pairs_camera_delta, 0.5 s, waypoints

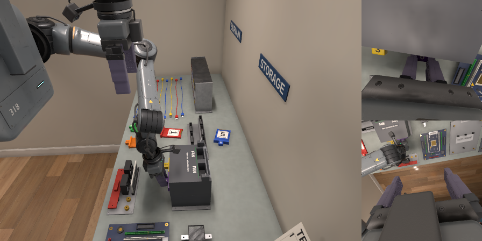R -118 -95 505, 4 82 58, 2 58 -82, 94. L -67 234 905, 24 79 57, 2 58 -82, 23. Base. Camera 806, -4 -82 -58

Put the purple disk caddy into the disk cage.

R: position x=+1 y=+0 z=-1 | L: position x=+4 y=+0 z=+0 rotation rx=+0.0 ry=-0.1 rz=-0.4 grip=+13 | base forward=+0 left=+0 turn_left=+0.0
